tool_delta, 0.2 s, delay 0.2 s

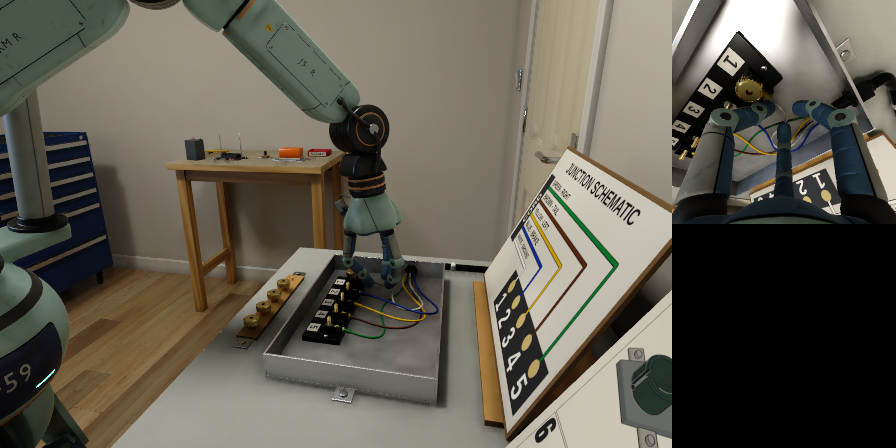R 69 316 665, 14 99 -4, 99 -14 5, 24, tips 0 -20 147, 17 10 146, -17 10 147. Base. Camera 343, -1 31 95, 100 3 0

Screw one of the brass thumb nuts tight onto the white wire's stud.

R503501500500500500499t500500500i500500500m500500500
